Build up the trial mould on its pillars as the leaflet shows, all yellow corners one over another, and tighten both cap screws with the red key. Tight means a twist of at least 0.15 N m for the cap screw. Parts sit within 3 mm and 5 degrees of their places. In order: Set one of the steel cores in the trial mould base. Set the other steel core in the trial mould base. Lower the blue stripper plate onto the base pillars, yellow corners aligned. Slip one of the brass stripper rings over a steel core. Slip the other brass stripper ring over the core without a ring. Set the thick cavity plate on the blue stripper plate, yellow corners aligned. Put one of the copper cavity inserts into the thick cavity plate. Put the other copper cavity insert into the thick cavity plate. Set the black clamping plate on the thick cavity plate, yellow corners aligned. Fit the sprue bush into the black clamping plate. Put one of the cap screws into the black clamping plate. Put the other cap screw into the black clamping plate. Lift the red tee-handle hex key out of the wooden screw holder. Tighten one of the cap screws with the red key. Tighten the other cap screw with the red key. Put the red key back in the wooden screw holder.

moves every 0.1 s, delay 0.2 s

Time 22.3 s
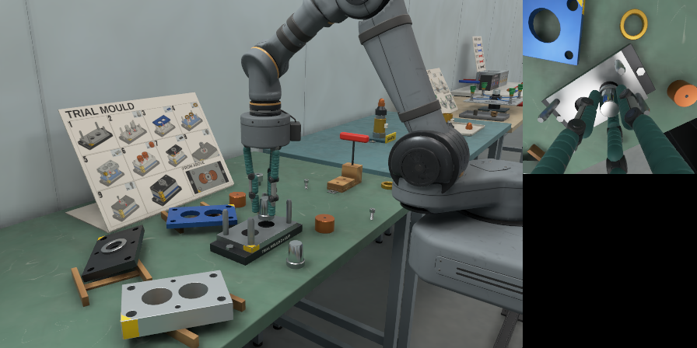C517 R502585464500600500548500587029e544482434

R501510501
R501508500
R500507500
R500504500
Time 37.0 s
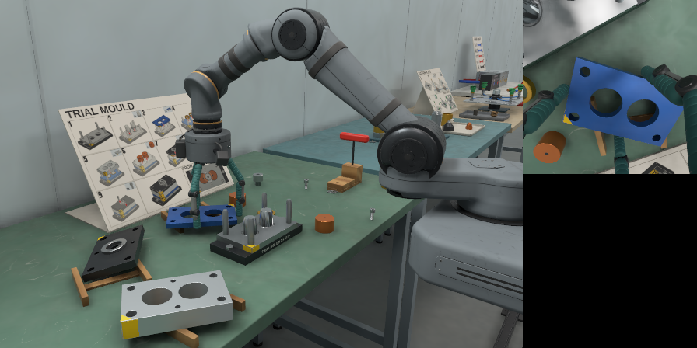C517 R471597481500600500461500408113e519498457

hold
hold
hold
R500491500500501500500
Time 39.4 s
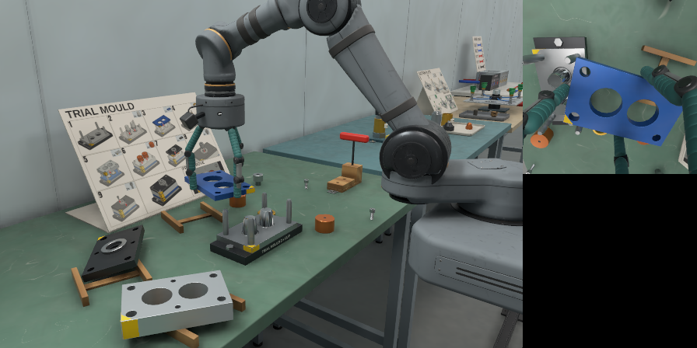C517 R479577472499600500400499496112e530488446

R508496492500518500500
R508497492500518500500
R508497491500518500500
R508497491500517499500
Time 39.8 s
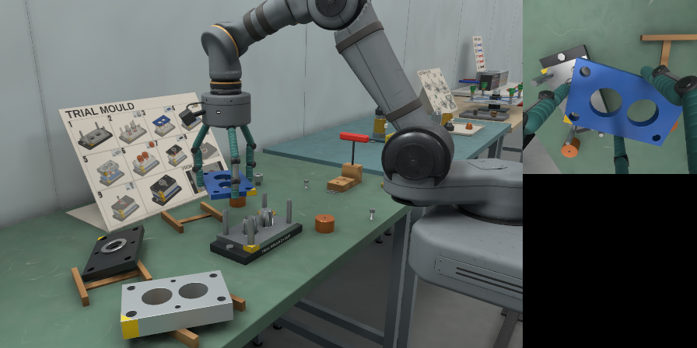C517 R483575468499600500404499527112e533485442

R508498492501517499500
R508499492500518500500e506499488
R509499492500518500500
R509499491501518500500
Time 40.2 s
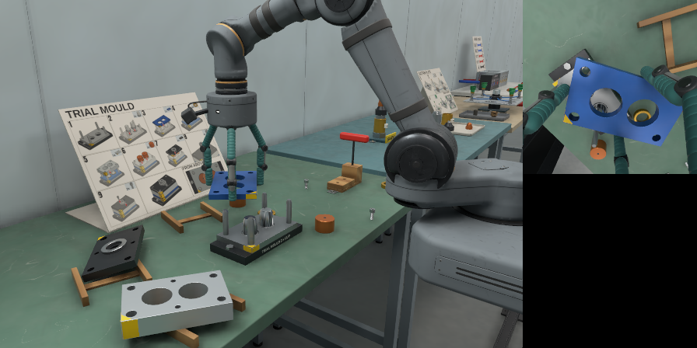C517 R486575464500600500415499553112e536484438

R508499492501518500500
R508500492500518499500
R508501492500518499500
R508501492500518500500
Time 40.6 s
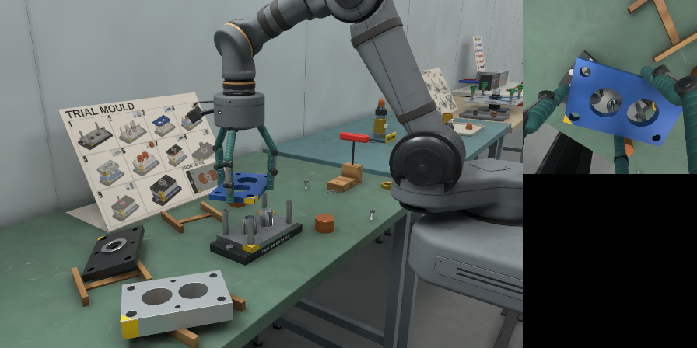C517 R490575460499600500433499575112e539483433

R508502491500517500500
R509505490501515500500
R509507491501513499500
R506504494500507499500
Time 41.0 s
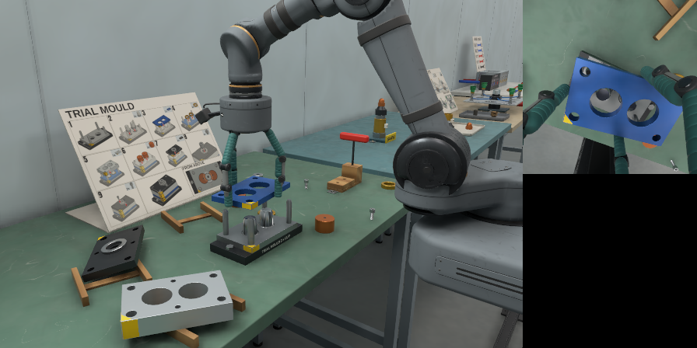C517 R493576457499600500456499590112e541482430

R502501498
hold
hold
R500504500501500501500
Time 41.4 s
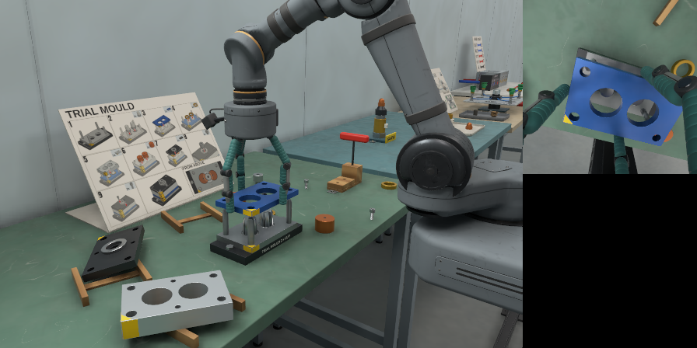C517 R495578455500600500464500593112e543482428

R500509501501501501500
R500512500
R500512500
R500511500
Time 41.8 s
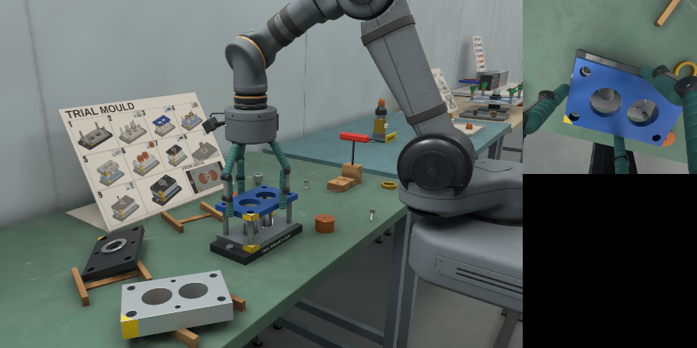C517 R495581455499600501465499594112e542482428

R500511500
R500512500
R500512500
R500511500
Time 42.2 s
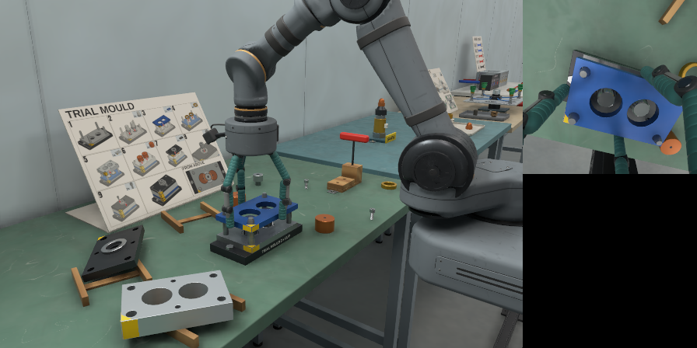C517 R495587455499600501465499594112e540483429

R500511500
R500510501
R500508501
R500504500
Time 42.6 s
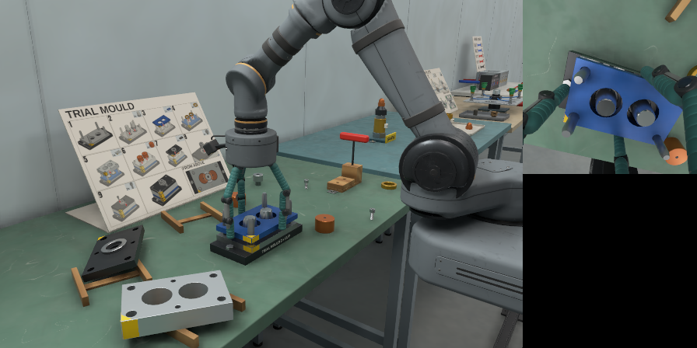C517 R495593455499600501465499594112e538485430

hold
hold
R500501500500500501516
hold
hold
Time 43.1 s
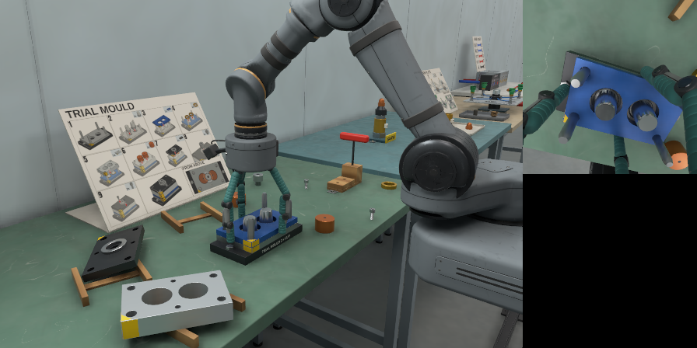C517 R495594455499600501465499594112e537486430

R501500500500500500500
hold
hold
hold
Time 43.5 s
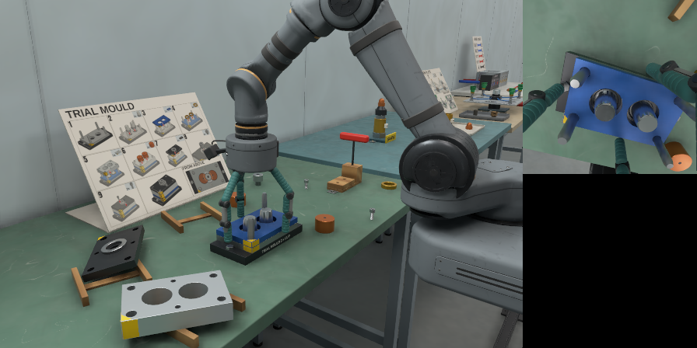C517 R495595455499600501465499594128e537486430

hold
R499488501501500501495
R499475502503501503485
R500468505506502508500
R501466508509503511479
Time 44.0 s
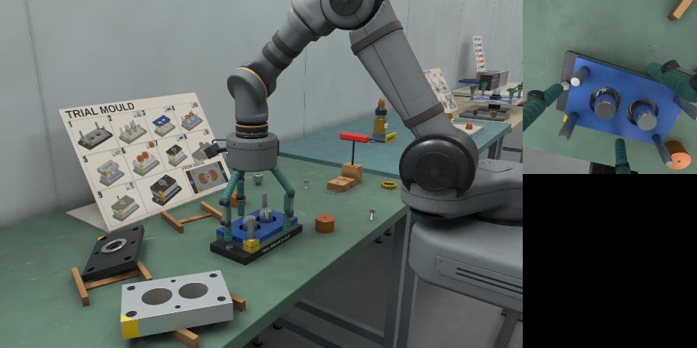C517 R495593455498600501465498594128e538485430

R501467515511503513500
R502471522511503513483
R505478531508503510500
R507486538504503506480
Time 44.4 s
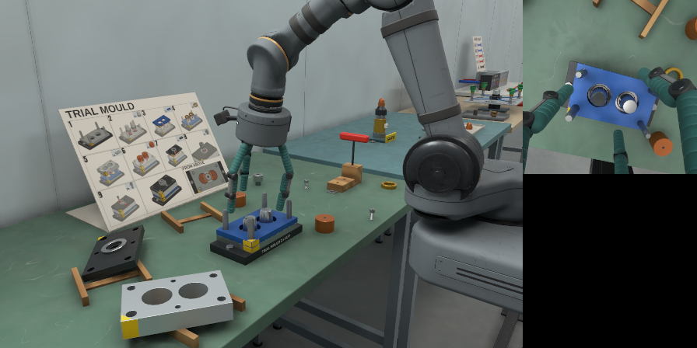C517 R495578459483597514470481593104e552479421

R507498543500504502500
R508508543497504498486
R508515537493504492500
R508519529490503489485
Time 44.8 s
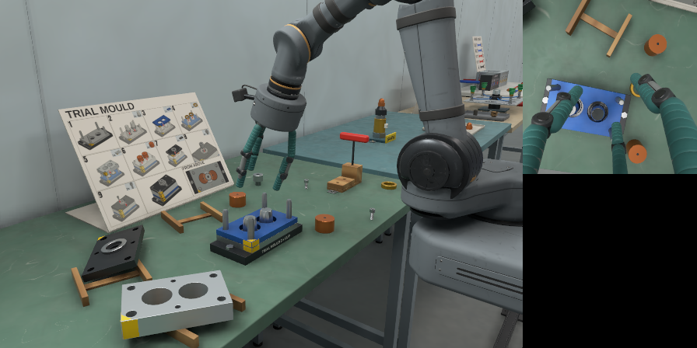C517 R498572474474594522477471593080e557477423

R507524524489503487500
R506527520489503487500
R504528513491502490500
R503525507494501494500
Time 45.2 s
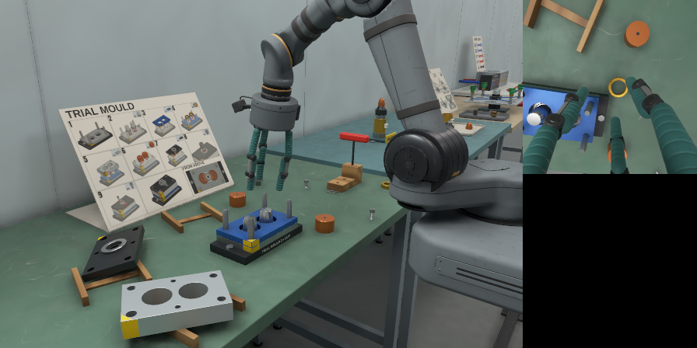C517 R502580488489599510479488597062e546482442

R501515502
hold
R500499500501500500500
hold
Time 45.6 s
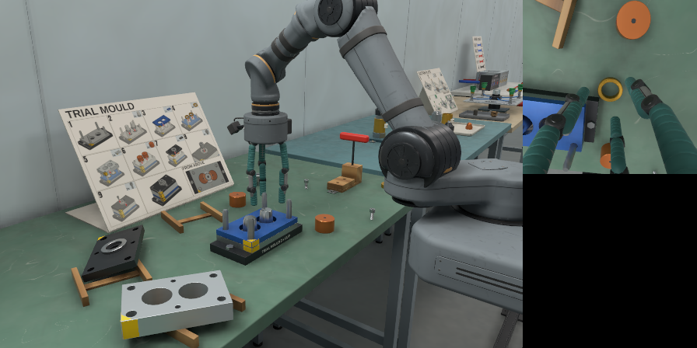C517 R503590492500600500480500598062e538488454

R500500500
R500502500500500500494
R501510500
R501518501501501501500
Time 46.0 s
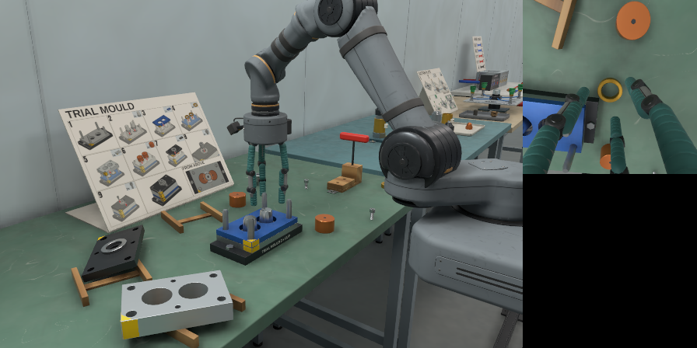C517 R503590492500600500480500598062e538488454

R500520500
R500517500
R500510500
hold
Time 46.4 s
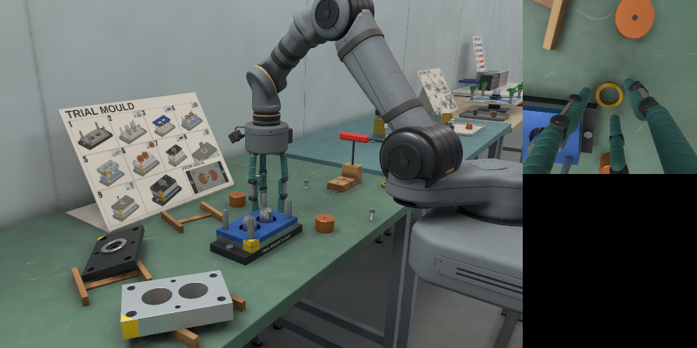C517 R503596492500600501481499598056e537490455

hold
R500500500500500500481
R500500500
hold
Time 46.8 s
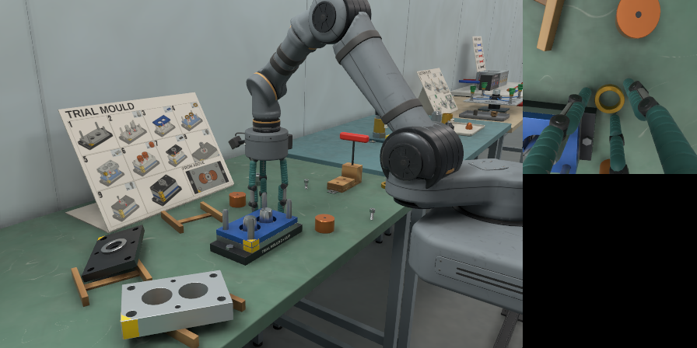C517 R503599492500600501481499598056e536491456

hold
hold
hold
hold
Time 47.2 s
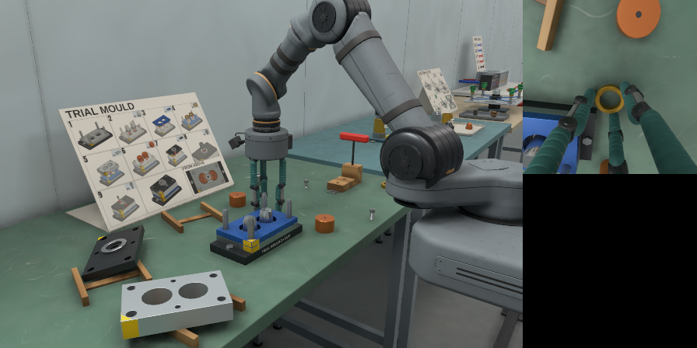C517 R503599492500600501481499598043e536491456

hold
R500492500
R500482500
R500473499500498500500
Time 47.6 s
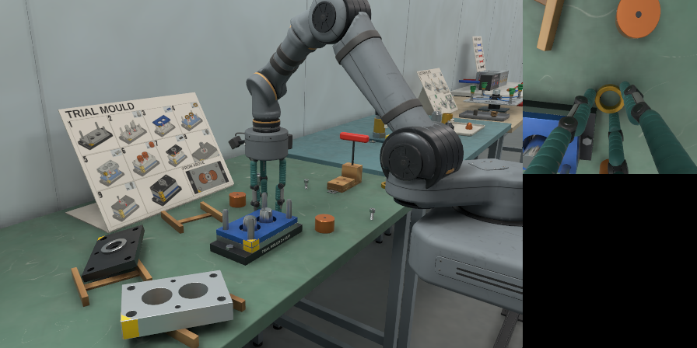C517 R503599492500600501481499598042e536491456

R499467497500497500500
R498460490499494500500
R496457482499491499500
R493462470500490499500
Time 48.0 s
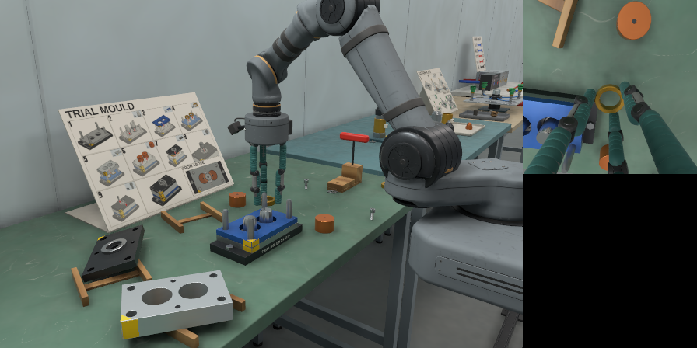C517 R503588492499600502479498598042e539487452

R491473459500490499500
R490486452500490499500
R489498450499490499500
R489510451499490500500
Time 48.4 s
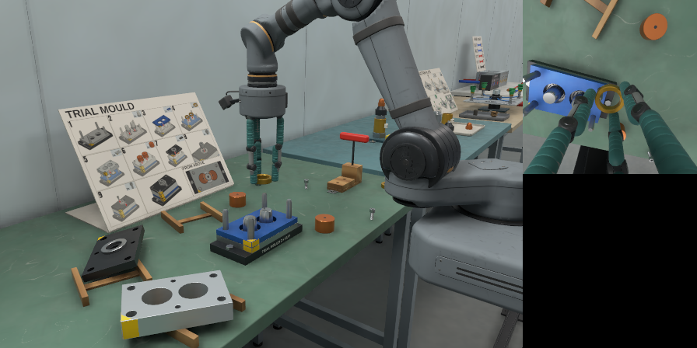C517 R500572480499600502465498594042e544481442

R490518456499491500500
R493522468500493500500
R496521481500496500500
R499513492
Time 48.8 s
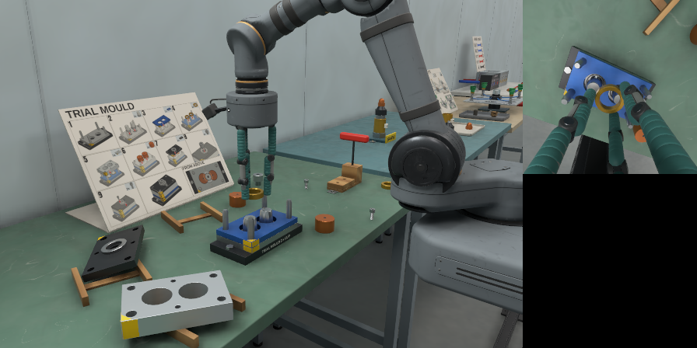C517 R495575459500600501452499588042e543481431

R500504498
hold
hold
R500505500
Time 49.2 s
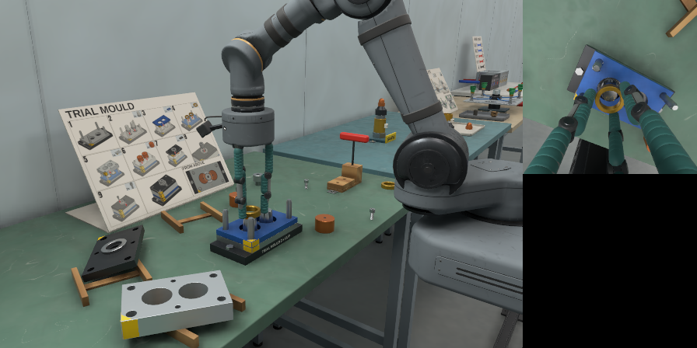C517 R494581454500600501449499586042e541482429

R499511500
R499514500
R500513500
R501512500
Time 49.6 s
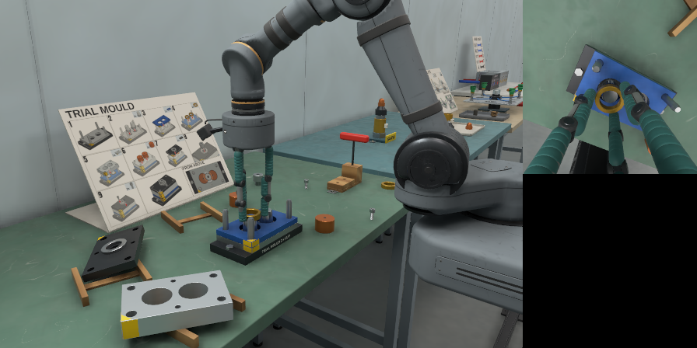C517 R494583453500600501449499586042e540482429

R500510500
R500505500
R500501500
hold
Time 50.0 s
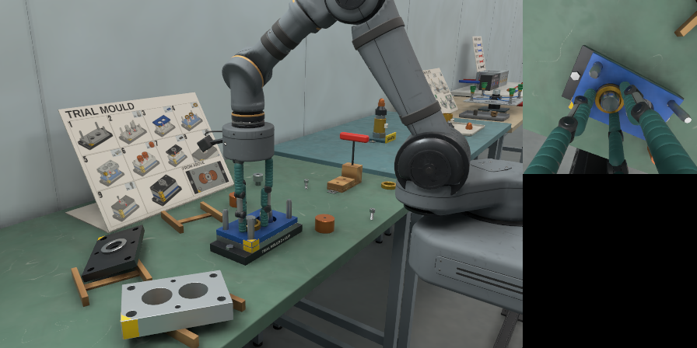C517 R494589454500600501449499586042e538484430

hold
R500500500500500500510
R500500500500500500508
hold
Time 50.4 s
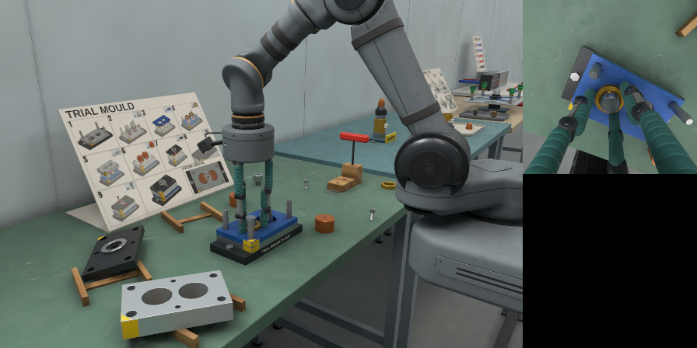C517 R494589454500600501449499586042e538484430

hold
hold
hold
R500490500
R500478500
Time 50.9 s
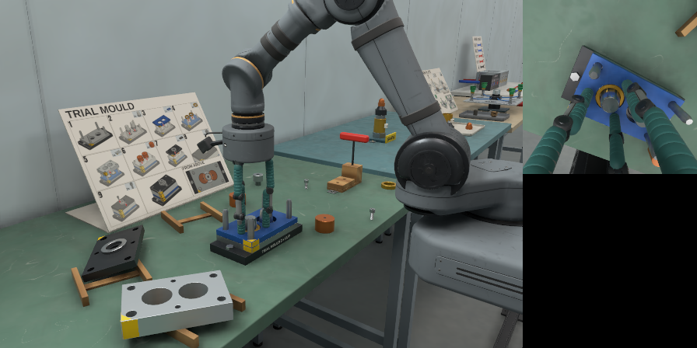C517 R494589454500600501449499586051e538484430

R502464502502499500500e515493491
R504455505503499501503e520491489
R509450509505499501500
R514450515507498501500
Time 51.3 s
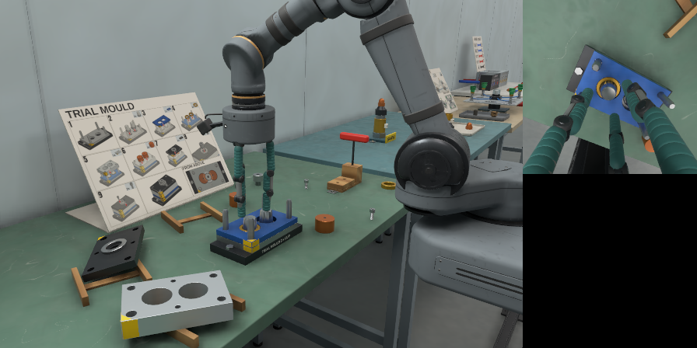C517 R494578454499600503448497586051e542482428

R518452520508497502500
R523455524508496502500
R528461528508497501500
R531466532508497500500
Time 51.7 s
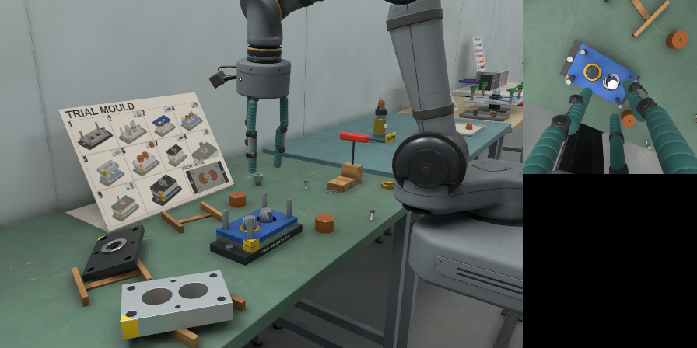C517 R501556461495599513446486583054e554477423

R533471534508497500500
R536475536508497501503
R538480538508497501500
R539485539507497500500e510501490
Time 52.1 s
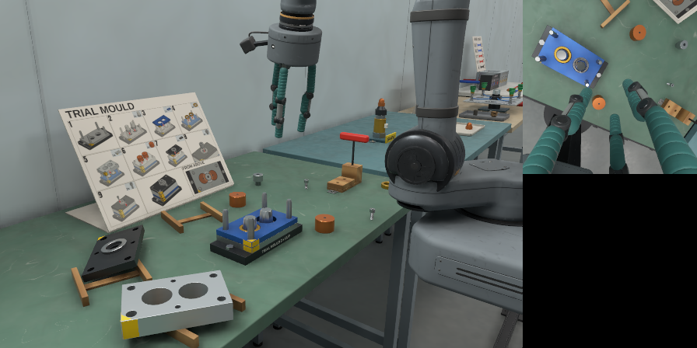C517 R515541474492597525442475578054e566475420

R539489539505497499500e499500492
R539492538503497498500e492500500
R540496539502498498500e489499508
R541500539501498498500e489499516
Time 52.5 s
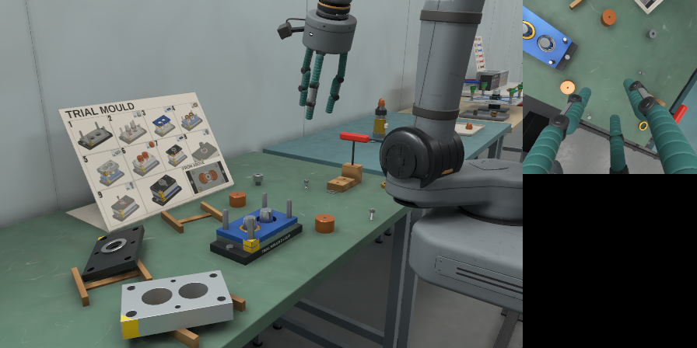C517 R532535490489594533438468572057e571475417

R541503539501497498500
R541507539501497498503
R540511539500497498500
R539514537498497498500
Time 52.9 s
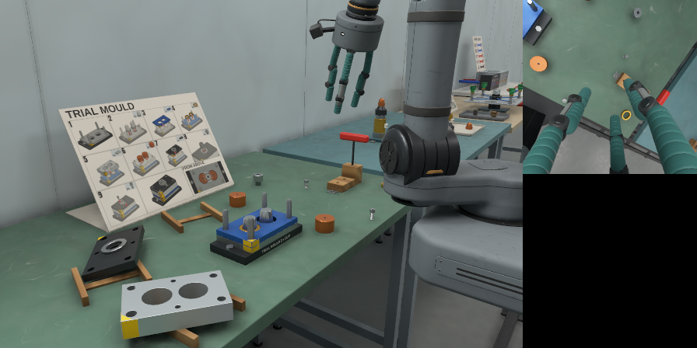C517 R548535505489594533435468569057e567475424

R539517535496497497500
R538521534494497496500
R536526533493498496500
R534529532493498496500
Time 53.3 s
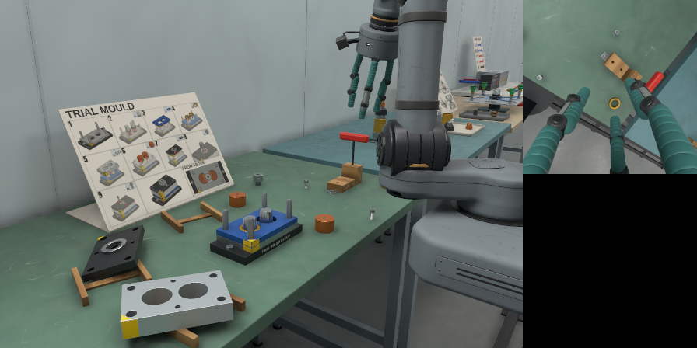C517 R568542523491596527430475567060e568475441

R532533529493497497500
R529538526493497497503
R526542523493497497500
R522545520493497497500
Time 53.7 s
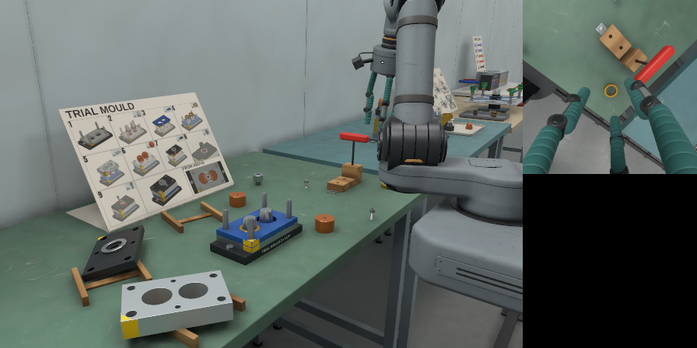C517 R583556536495599515426486566060e573479465

R517549515494497497500
R512551511495497497500e506525532
R506547506496498498500
R502538503
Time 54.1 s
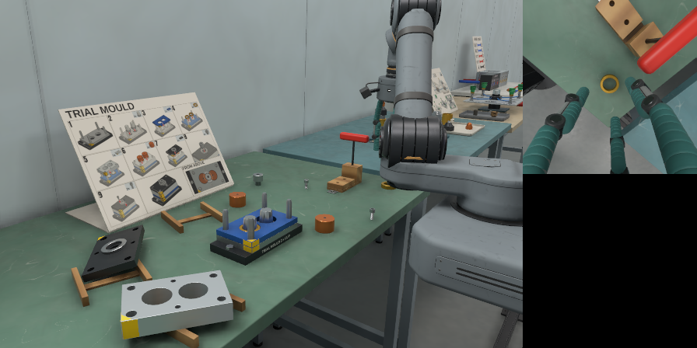C517 R592577544499600503423497564063e579487484

R501522501
hold
hold
hold
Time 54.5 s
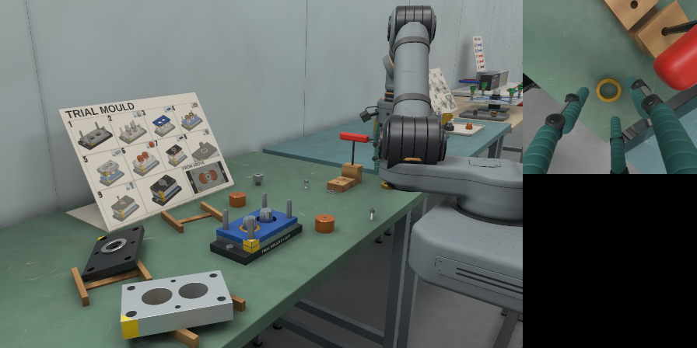C517 R594590545500600500422500563063e581495492

R500509499500500500493
R501519499
R501521499501500500500
R500517500
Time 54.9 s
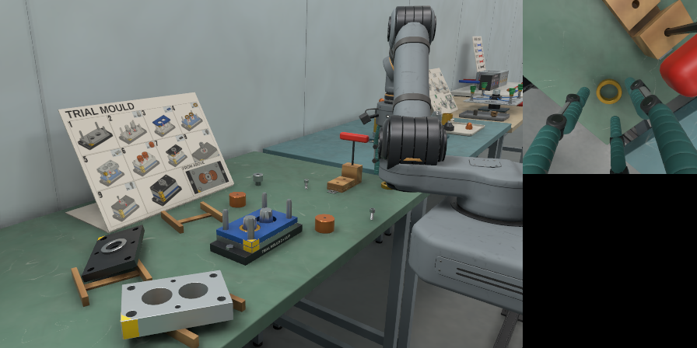C517 R594593545500600500422500563058e581495492

R500510499
R500503500
hold
R500500500500500500481
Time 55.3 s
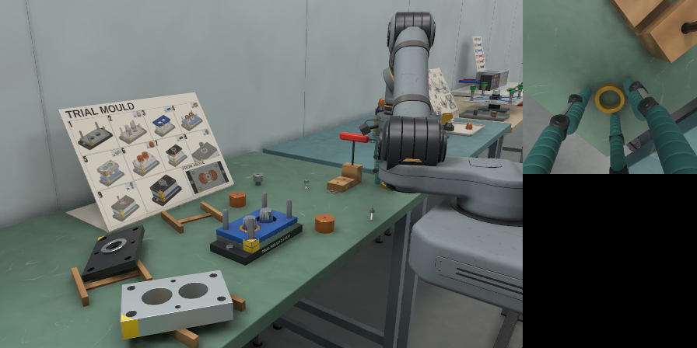C517 R594599545500600501422499563056e581498493

hold
R500500500
hold
hold
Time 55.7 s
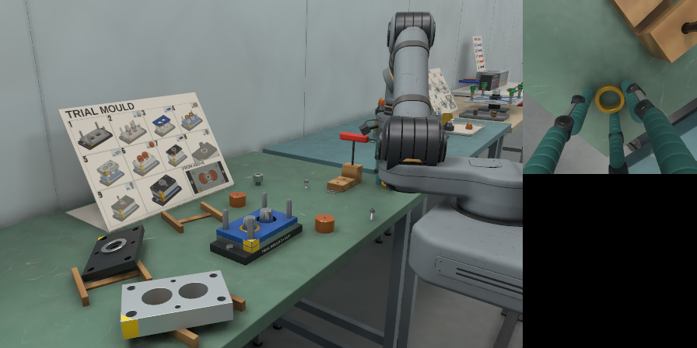C517 R594599545500600501422499563045e581498493

hold
hold
hold
R498490498
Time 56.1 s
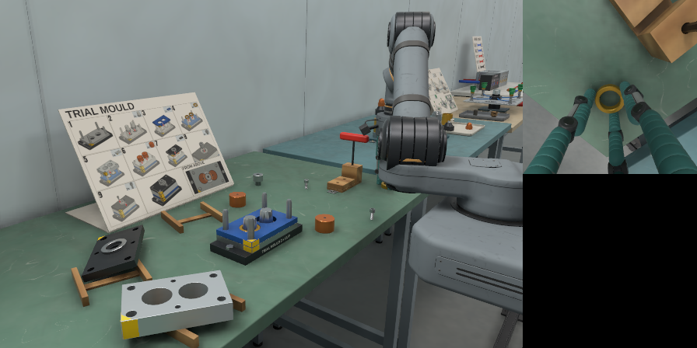C517 R594599545500600501422499563042e581498493

R494481495
R483476485500499500500
R472476474499497500500
R465477467499496499500
